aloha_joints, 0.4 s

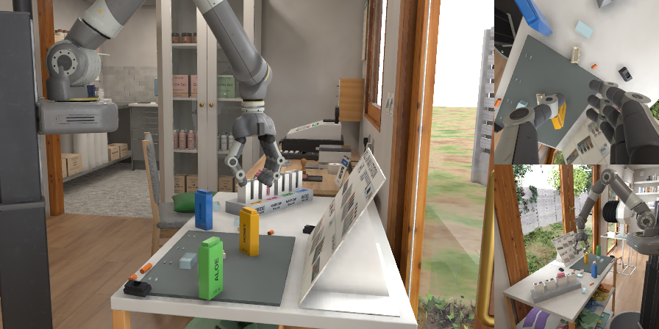R joints 28 36 -9 112 3 36 -49, 478 -292 180, 3 -1 -100, 100 -9 3, 41, tips 0 -33 176, 30 31 178, 0 31 178, -30 31 178. Torso joints 892. Base. Camera -69 -1455 438, 41 90 -17, 91 -41 1
[0.485, 0.631, -0.158, 1.953, 0.046, 0.630, -0.858, 0.27, 0.000, -0.033, 0.176, 0.030, 0.031, 0.178, 0.000, 0.031, 0.178, -0.030, 0.031, 0.178, 0.892, 0.000, 0.000, 0.000]

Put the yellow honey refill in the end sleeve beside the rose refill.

[0.750, 0.683, -0.076, 1.886, -0.028, 0.648, -1.235, 0.27, 0.000, -0.033, 0.176, 0.030, 0.031, 0.178, 0.000, 0.031, 0.178, -0.030, 0.031, 0.178, 0.892, 0.000, 0.000, 0.000]
